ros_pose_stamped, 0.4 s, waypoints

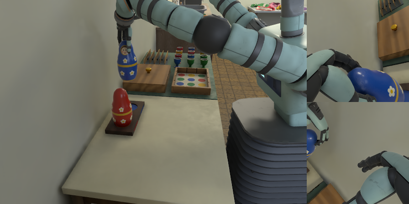R 533 -227 404, 0 0 -100, 100 0 0, 81, tips 13 -10 103, 18 89 104, 3 90 105. L 639 -72 272, -1 0 -100, -43 90 1, 46, tips 12 -9 105, 20 -67 105, 5 -68 106. Base. Camera 531 755 508, 1 -87 -49, -100 -1 -1
right_pose: {position: {x: 0.5335, y: -0.2267, z: 0.4038}, orientation: {x: -0.707, y: -0.707, z: -0.001, w: 0.000}}
right_gripper: {position: 0.0806}
right_thumb: {thumb_x: 0.0126, thumb_y: -0.0103, thumb_z: 0.1033}
right_index: {index_x: 0.0178, index_y: 0.0890, index_z: 0.1043}
right_middle: {middle_x: 0.0034, middle_y: 0.0896, middle_z: 0.1053}
left_pose: {position: {x: 0.6394, y: -0.0718, z: 0.2722}, orientation: {x: 0.219, y: -0.976, z: -0.003, w: 0.006}}
left_gripper: {position: 0.0461}
left_thumb: {thumb_x: 0.0123, thumb_y: -0.0086, thumb_z: 0.1045}
left_index: {index_x: 0.0196, index_y: -0.0671, index_z: 0.1053}
left_middle: {middle_x: 0.0047, middle_y: -0.0676, middle_z: 0.1056}
base: {forward: 0.0000, left: 0.0000, turn_left: 0.000}

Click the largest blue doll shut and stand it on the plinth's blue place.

right_pose: {position: {x: 0.5336, y: -0.2250, z: 0.4041}, orientation: {x: -0.707, y: -0.707, z: -0.001, w: -0.001}}
left_pose: {position: {x: 0.6419, y: -0.0796, z: 0.1862}, orientation: {x: 0.219, y: -0.976, z: 0.001, w: 0.003}}
left_gripper: {position: 0.0317}
left_thumb: {thumb_x: 0.0131, thumb_y: -0.0327, thumb_z: 0.1005}
left_index: {index_x: 0.0190, index_y: -0.0538, index_z: 0.1035}
left_middle: {middle_x: 0.0047, middle_y: -0.0567, middle_z: 0.1032}
base: {forward: -0.0001, left: -0.0001, turn_left: 0.000}
